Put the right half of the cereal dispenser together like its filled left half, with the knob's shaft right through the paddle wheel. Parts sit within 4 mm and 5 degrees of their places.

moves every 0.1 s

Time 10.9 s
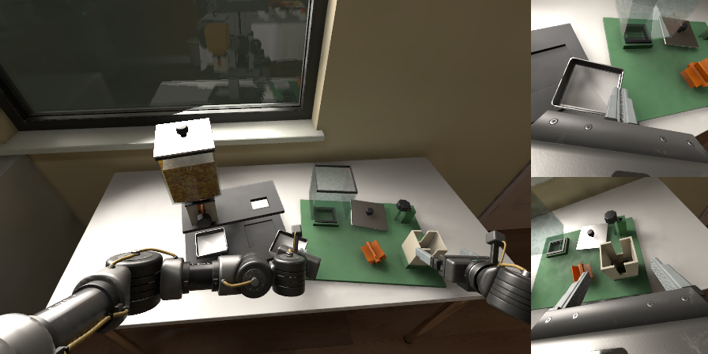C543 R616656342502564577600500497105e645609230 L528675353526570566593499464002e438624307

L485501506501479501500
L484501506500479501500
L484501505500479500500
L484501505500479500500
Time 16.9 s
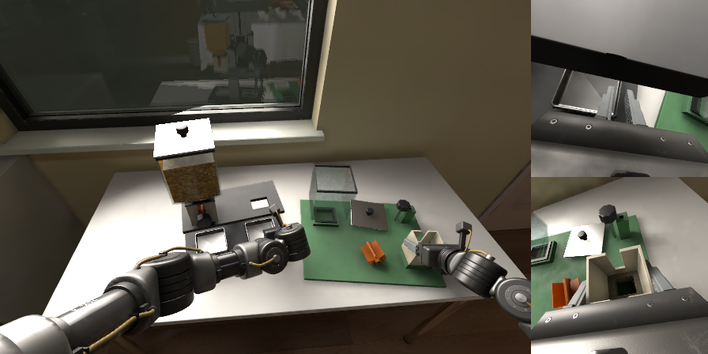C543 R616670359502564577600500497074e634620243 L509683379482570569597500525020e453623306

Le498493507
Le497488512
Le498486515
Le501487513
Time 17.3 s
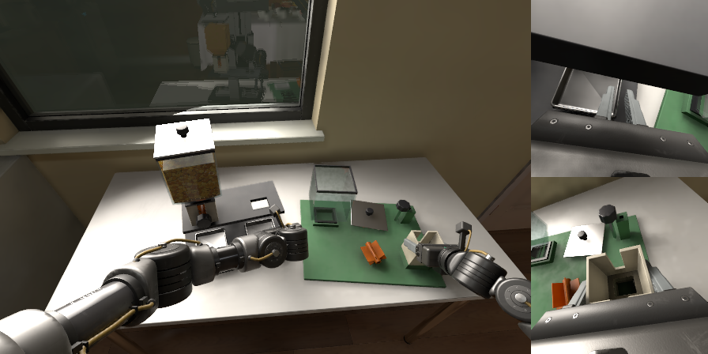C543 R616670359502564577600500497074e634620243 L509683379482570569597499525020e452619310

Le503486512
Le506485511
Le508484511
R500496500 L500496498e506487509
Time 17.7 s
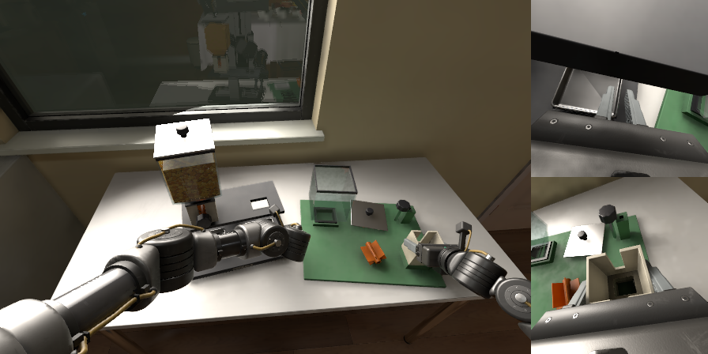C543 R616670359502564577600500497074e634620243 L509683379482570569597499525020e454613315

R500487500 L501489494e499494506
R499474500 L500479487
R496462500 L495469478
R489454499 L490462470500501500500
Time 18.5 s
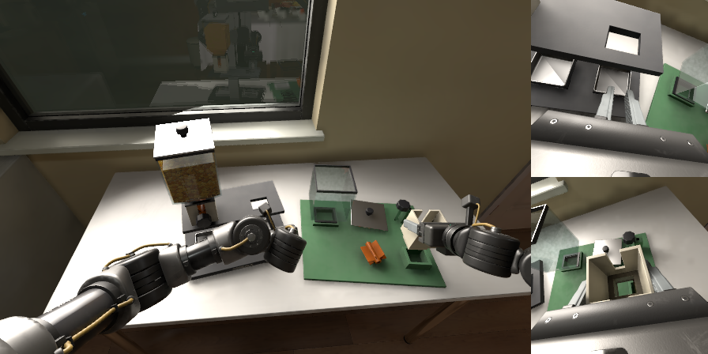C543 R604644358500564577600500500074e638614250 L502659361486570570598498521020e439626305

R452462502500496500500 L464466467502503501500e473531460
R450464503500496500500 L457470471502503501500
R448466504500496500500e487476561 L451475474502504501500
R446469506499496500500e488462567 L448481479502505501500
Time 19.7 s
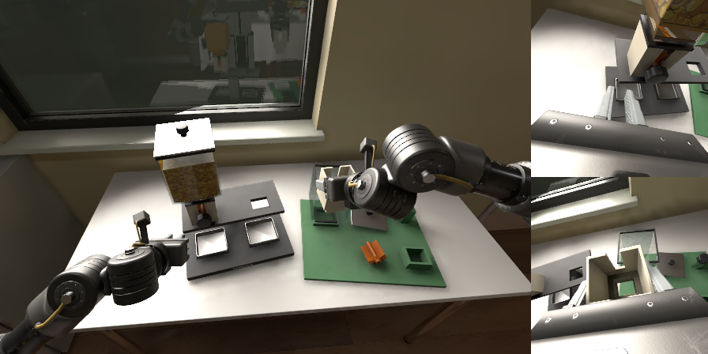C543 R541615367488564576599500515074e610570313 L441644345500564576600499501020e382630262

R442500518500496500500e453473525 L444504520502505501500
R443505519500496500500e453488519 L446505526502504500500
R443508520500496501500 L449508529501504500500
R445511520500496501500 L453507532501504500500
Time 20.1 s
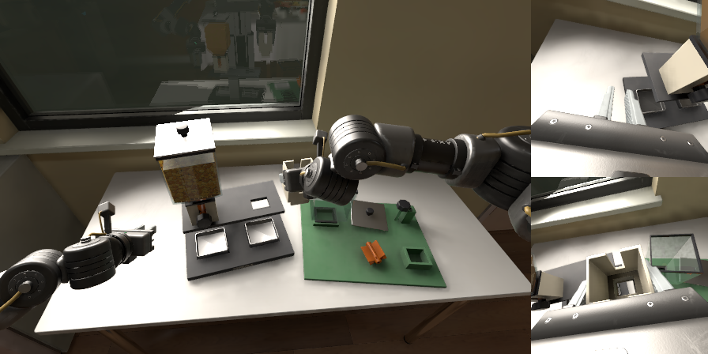C543 R518617375485564575598499520074e591563321 L420646354504563578600500495020e364613258

R446513520500496501500e459519507 L457507533501503500500
R451517519500496500500 L465507530501502500500
R460521516 L474506524501502500500
R474524510500498501500 L483503515
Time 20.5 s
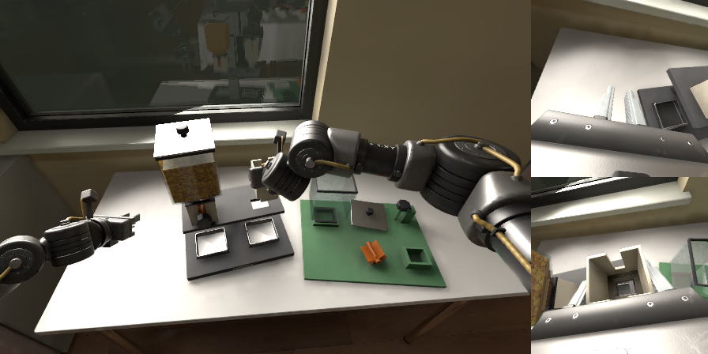C543 R499623382482564574597499525074e575569323 L405649366507562578600500491020e360608259

R487524504 L492501506
R496519501
L502499500
R501503499
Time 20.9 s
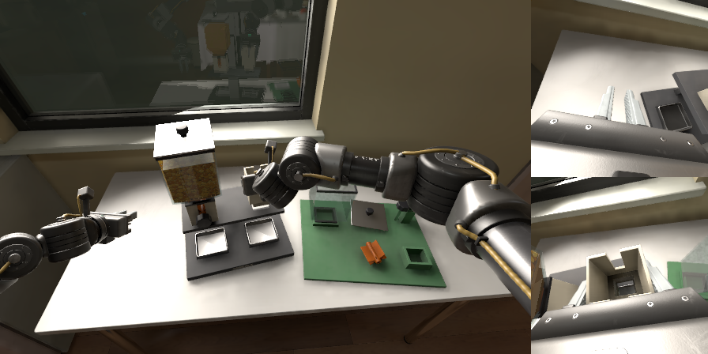C543 R495631384480564574597500526074e572574323 L403649368507561579600500491020e359607260

hold
hold
R500503500500499499500
R500507500
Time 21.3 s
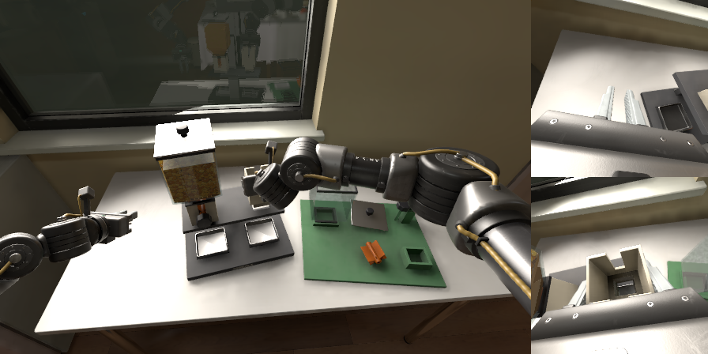C543 R495631384480564574597500526074e573574323 L403650368507562579600500491020e360607260

R499509500
R500510499
R500511499
R501514500
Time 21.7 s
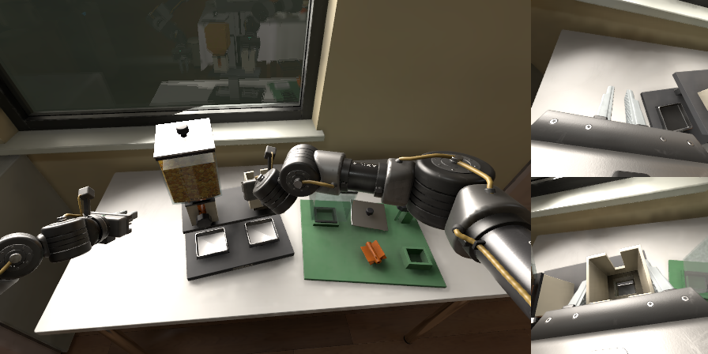C543 R495635384480564574596500526074e572576322 L403650368507562579600500491020e360607260

R500516500
R500515499
R500509499
hold
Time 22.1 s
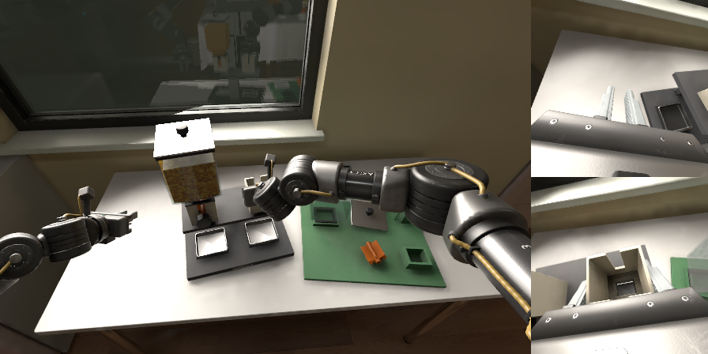C543 R495641384480564574596500526074e572578322 L403650368507562579600500491020e360607260

hold
hold
R500501500500500499516
hold
hold
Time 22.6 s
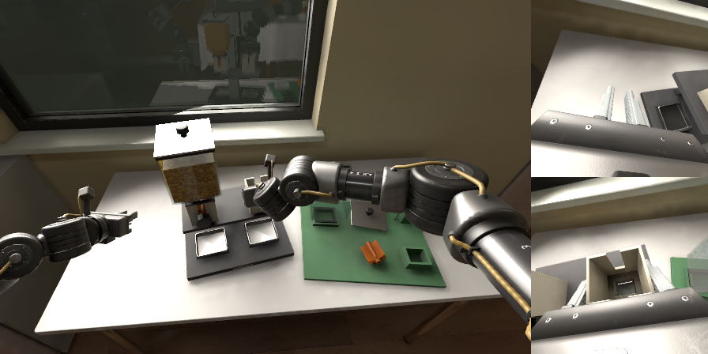C543 R495641384480564574596500526084e572578322 L403650368507561579600500491020e360607260

hold
hold
hold
hold
R502492496
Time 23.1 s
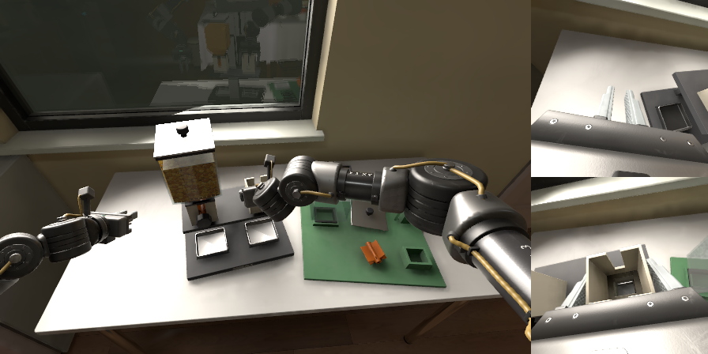C543 R495641384480564574596499526090e572578322 L403650368507561579600500491020e360607260

R503483491
R505473485
R506467481500500500494
R509463482
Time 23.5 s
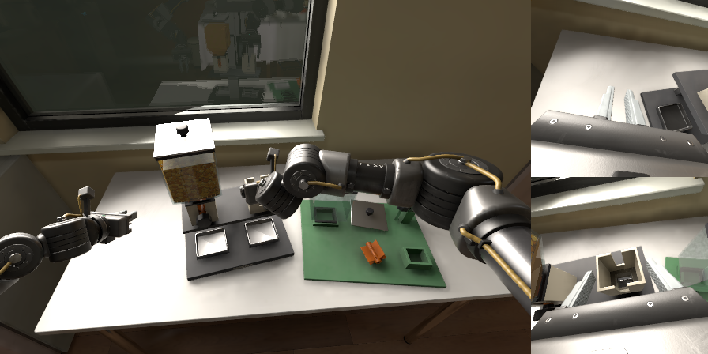C543 R497630378480564574596499527087e575576322 L403650368507561579600500491020e360607260

R512463488
R522467505499501500500
R533472520
R546480524
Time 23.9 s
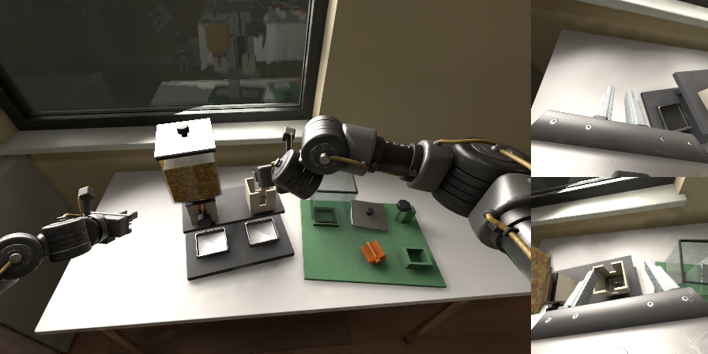C543 R507618381481565574597499526084e582569323 L403650368507561579600500491020e360607260

R552486516499501500500
R557492502e549492486
R557496490499502500500e552495484
R557499483e553497479
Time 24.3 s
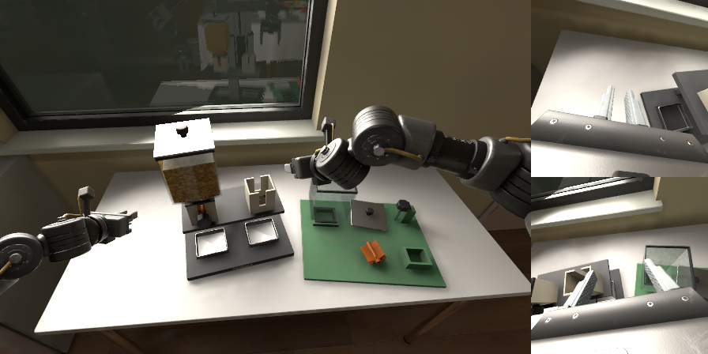C543 R529615381482566573597500524084e600566318 L403650368507561579600500491020e360607260

R556501482e552500475
R556505482500501500500e553502471
R555510480
R552516479499501500500
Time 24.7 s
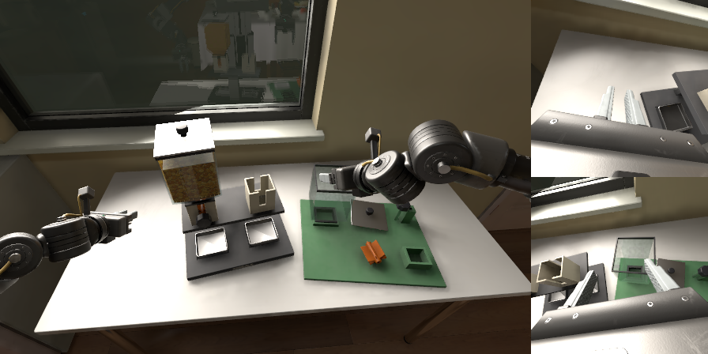C543 R551617373483566574597500523084e621566307 L403649368507562579600500491020e360607260

R550523478499501500500
R544531477
R539537476500501500500
R532542477
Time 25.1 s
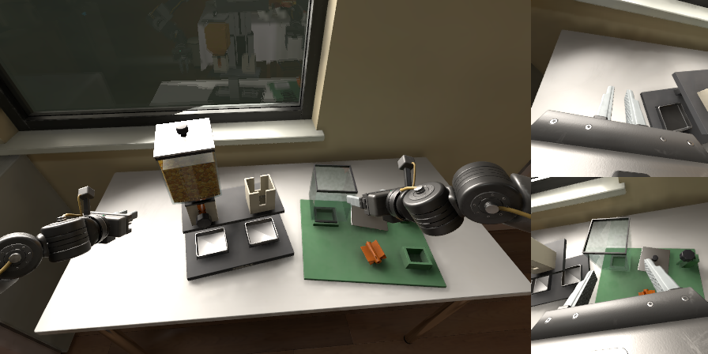C543 R567629364484566573598500522084e637574291 L403649368507561579600500491020e359607260

R528547477500501500500
R524550478
R522551477
R520550478500500500500e509521469
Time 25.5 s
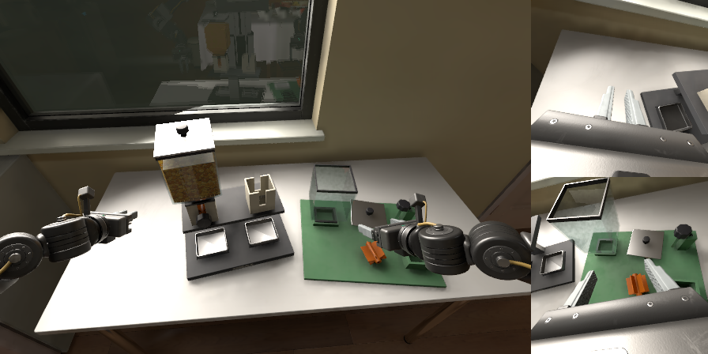C543 R577649355484567573598500521084e644585275 L403649368507562579600500491020e360607260

R520550478
R519548480
R517545481
R514535485
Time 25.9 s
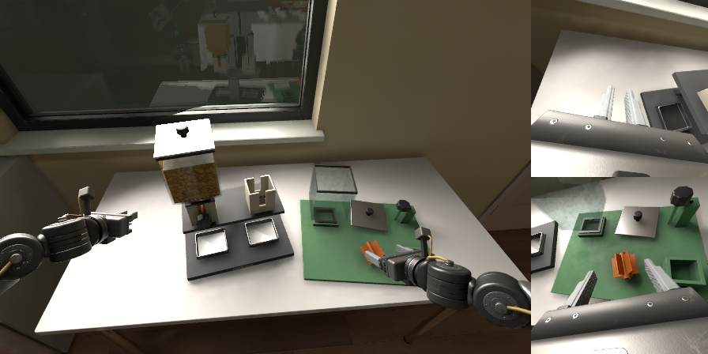C543 R584668348484567573598500521084e646593265 L403650368507562579600500491020e360607260

R509524489
R505512494
hold
hold
hold
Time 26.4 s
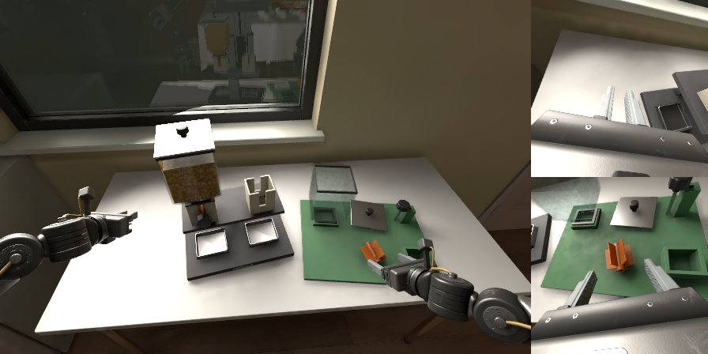C543 R586673345484567573598500521084e646596263 L403650368507561579600500491020e360607260

hold
R499504505
R497509510
R495515516
R495518520500500500493
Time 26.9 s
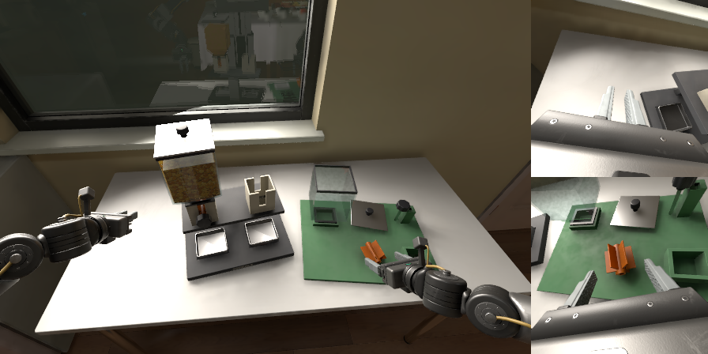C543 R585676349484566573598500521084e643598265 L403650368507561579600500491020e360607260

R495519520
R496517518
R497514514
R498510511
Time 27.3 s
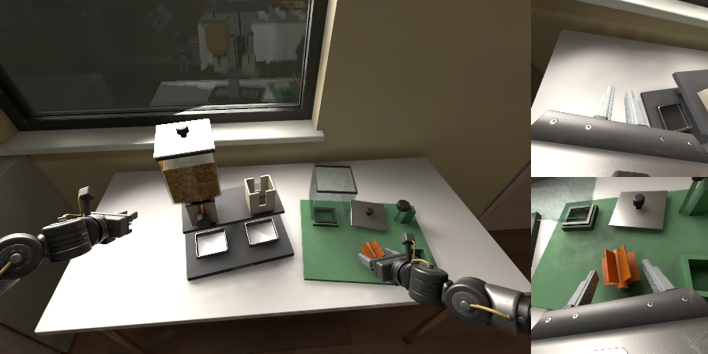C543 R583683356484566573598500521077e638603270 L403650368507562579600500491020e360607260

R498506506
R500502503
hold
R500499500500501500460
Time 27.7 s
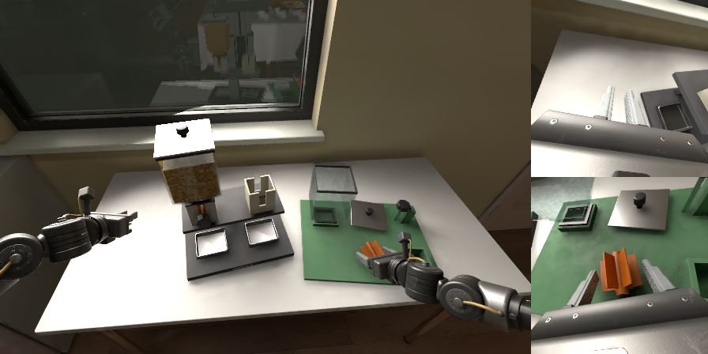C543 R583684358484566573598500521077e636604272 L403650368507561579600500491020e360607260

R500500500500500500460
R500500500500500500460
R500500500500500500460
R500500500500500500490
R500500500500500500490
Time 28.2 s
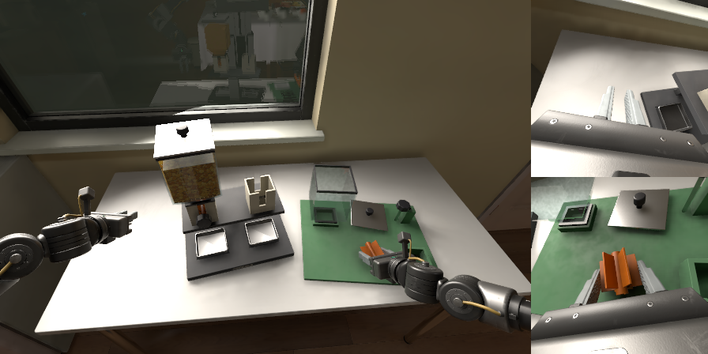C543 R583684358484566573598500521060e636604272 L403650368507561579600500491020e360607260

R500500500500500500490
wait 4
R500491500499500500500
R500482500498501501500
R498477501495505504500e508483506
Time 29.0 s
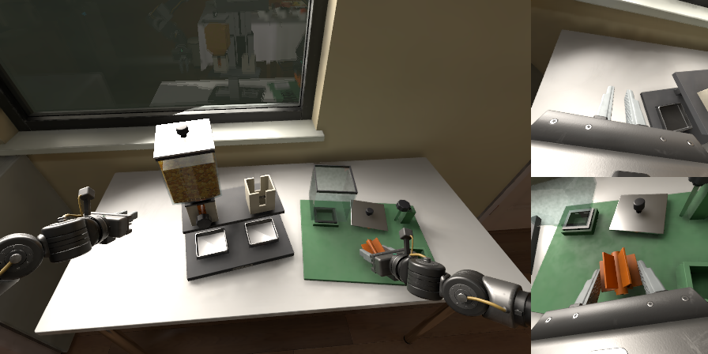C543 R583680358485568572598501520060e637602272 L403650368507562579600500491020e360607260

R496481499491508507500
R494485500488511509500
R494491500487512509500
R493494500486512509500
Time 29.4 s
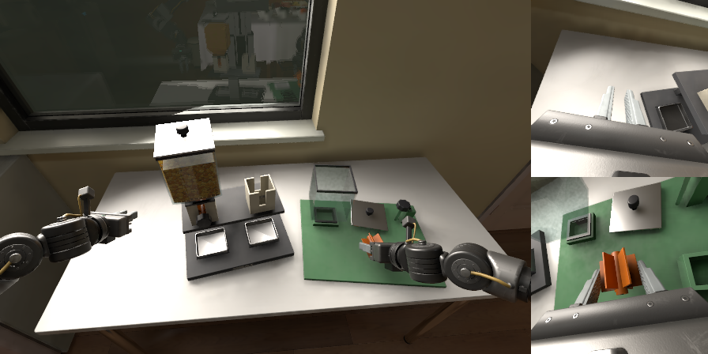C543 R581675358486577563599515504060e638597276 L403650368507561579600500491020e360607260

R494495499486512509500
R494495499486513510500
R493496499486513510500
R493497499486512510500
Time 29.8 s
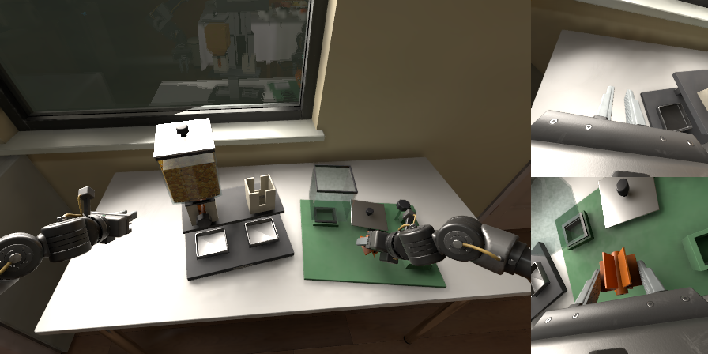C543 R578673358485585550595527483060e635595282 L403650368507561579600500491020e360607260

R493497499487512510500
R493498499487512510500
R492498499486512509500
R492498499486512509500
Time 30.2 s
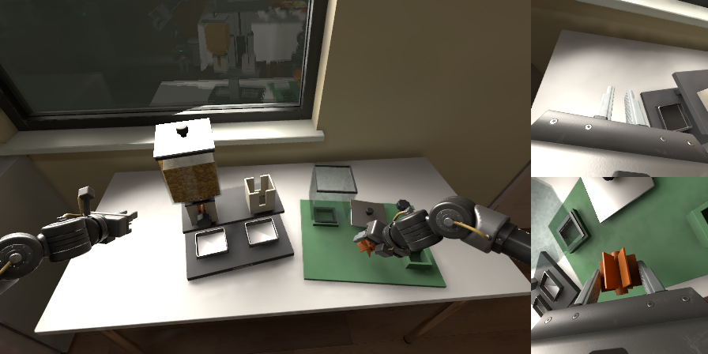C543 R575672357480591536586533462060e631594288 L403650368507561579600500491020e360607260

R492497500486512510500
R493499499487512510500
R493499499487512510500
R493500499486512509500
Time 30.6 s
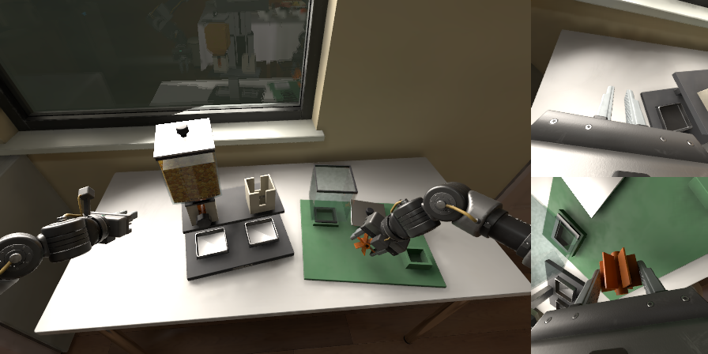C543 R572672357473593523573536442060e627594292 L403650368507561579600500491020e360607260

R492499500486512509500
R491500499487512509500
R491501499487512510500
R492501499487513510500
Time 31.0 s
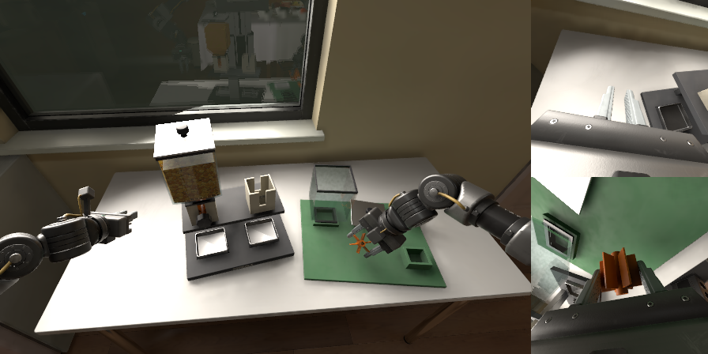C543 R569672357463592510558532425060e622594296 L403650368507562579600500491020e360607260

R492501499486512510500
R492502500486512509500
R491502501487512509500
R492503500487512509500
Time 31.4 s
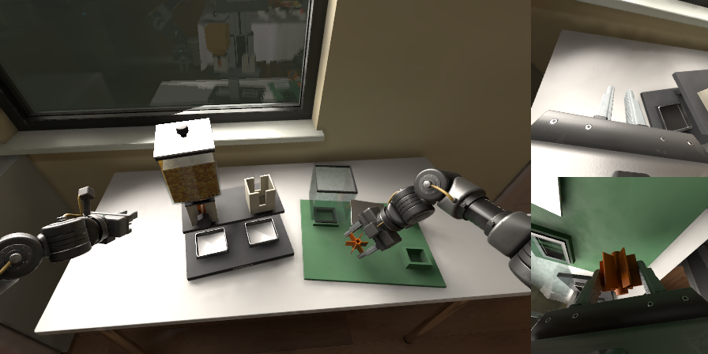C543 R566673357453588501540522411060e616595300 L403650368507562579600500491020e360607260

R492503500487512510500e486499510
R492503500487512510500e485497511
R492503501487512509500e483498511
R492504500488511509500e481501511
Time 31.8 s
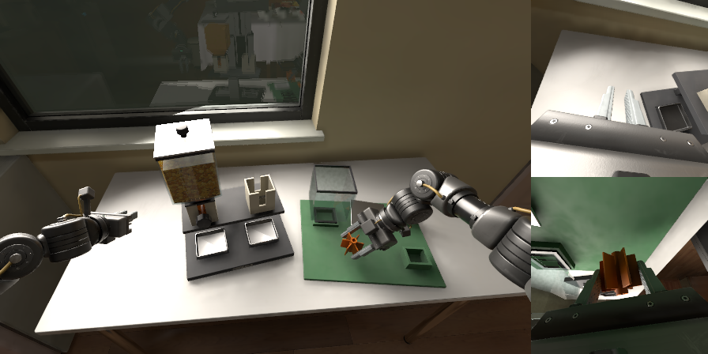C543 R562675357441580494522509403060e610595304 L403650368507562579600500491020e360607260

R493504501489510508500e481501510
R495507501492508506500e483500509
R497512501495505504500e483500508
R499515500e485502506
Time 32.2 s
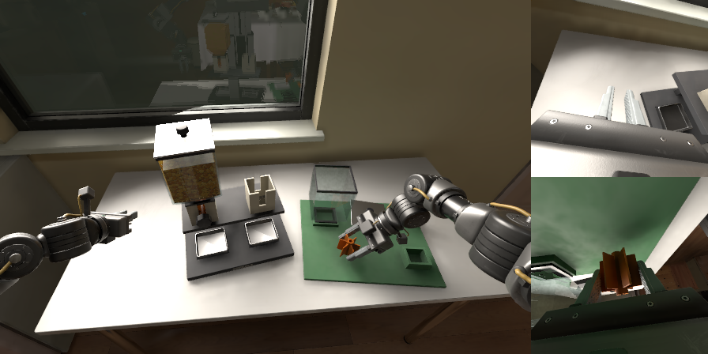C543 R560678357434575492513501401060e603595308 L403650368507561579600500491020e360607260

R499514500499501500500e486503505
R500509500e492502503
hold
hold
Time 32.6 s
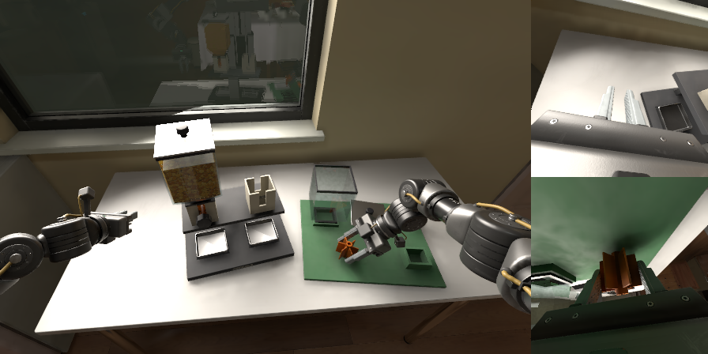C543 R560682357434575492512500401060e599596309 L403650368507562579600500491020e360607260

hold
R500500499500500500516
hold
hold
R500499500
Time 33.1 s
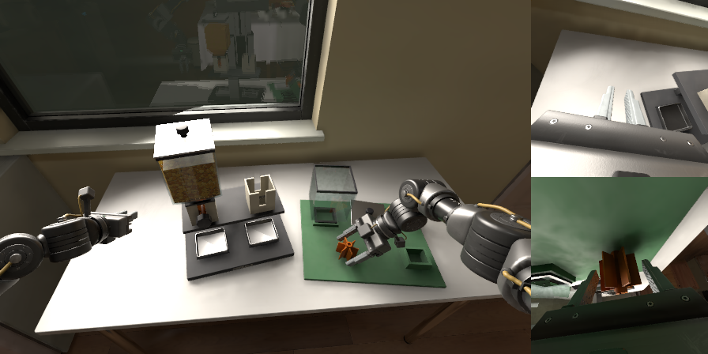C543 R560681357434575492512500401076e599596309 L403650368507561579600500491020e360607260

hold
hold
R500500500
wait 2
R506493501
R513485501
R520475501
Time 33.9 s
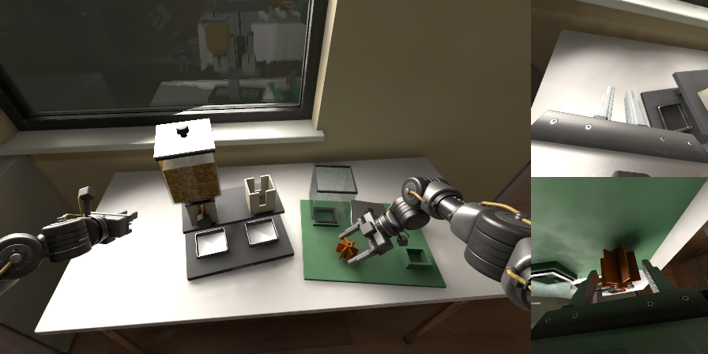C543 R563679357434575492512500401076e602594309 L403650368507562579600500491020e360607260

R521468499501499498487
R515461493502497494500
R508456487504495490500
R502456484507494487500e545475479
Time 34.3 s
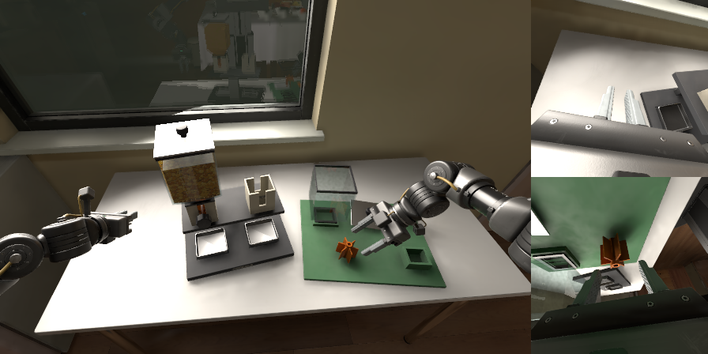C543 R568665355440580492515502401063e617588303 L403650368507562579600500491020e360607260

R501460484508494484500e535465487
R503469487507493483500e521462496
R508479494507493482500e508465504
R516490502507493482500e501472506
